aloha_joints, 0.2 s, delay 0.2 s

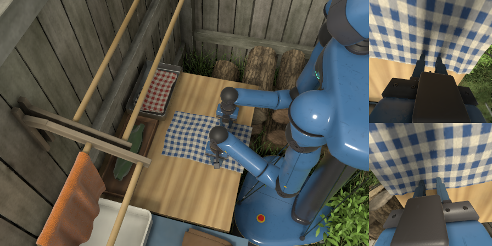R joints -30 1 108 0 -109 -68, 390 -38 14, 0 0 -100, 99 14 0, 30. L joints -12 -10 119 0 -109 -70, 361 157 14, 0 0 -100, -99 -14 0, 29. Torso joints 667. Base. Camera 152 812 1423, 25 -47 -85, -91 -41 -5
[-0.206, -0.169, 2.075, -0.002, -1.906, -1.229, 0.30, -0.519, 0.020, 1.880, 0.000, -1.898, -1.189, 0.32, 0.667, 0.000, 0.000, 0.000]

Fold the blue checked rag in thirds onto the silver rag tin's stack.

[-0.200, -0.161, 2.062, -0.003, -1.902, -1.235, 0.22, -0.514, 0.030, 1.864, -0.001, -1.892, -1.195, 0.21, 0.666, 0.000, 0.000, 0.000]
